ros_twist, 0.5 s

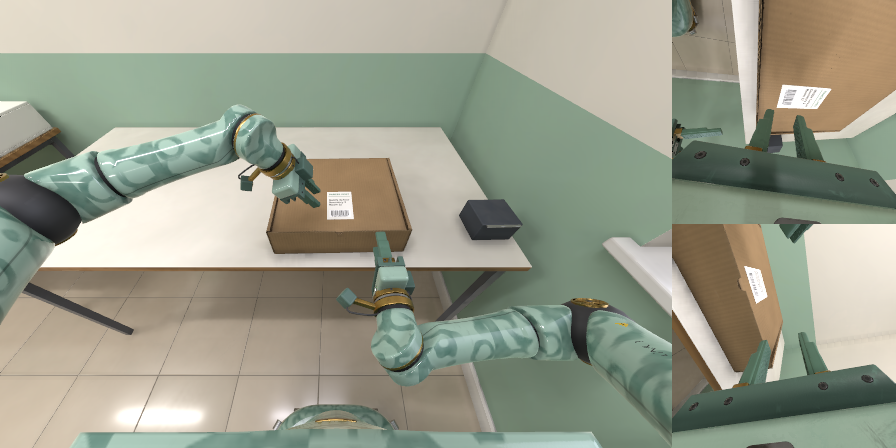R 444 -96 165, 100 2 -7, 7 1 100, 40. L 561 51 203, 24 -45 -86, 97 3 25, 29. Base. Head 0 49. Camera 154 0 566, 66 0 -75, 0 -100 0

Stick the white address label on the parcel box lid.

right_twist: {linear: {x: 0.000, y: 0.000, z: 0.000}, angular: {x: 0.00, y: 0.00, z: 0.00}}
right_gripper: {position: 0.040}
left_twist: {linear: {x: -0.093, y: 0.145, z: 0.080}, angular: {x: -0.12, y: 0.03, z: -0.04}}
left_gripper: {position: 0.040}
cmd_vel: {linear: {x: 0.000, y: 0.000}, angular: {z: 0.000}}
head: {pan: 0.00, tilt: 0.00}
